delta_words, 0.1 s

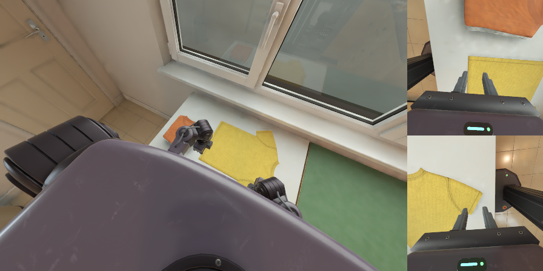R 220 687 52, 0 100 0, -50 -1 -86, 34. L -3 686 281, 0 100 0, 50 0 87, 34. Base. Camera 820, 0 88 47, 100 0 0

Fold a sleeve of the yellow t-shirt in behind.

R down 19 tipaway 0 L left 1 down 20 B500500500
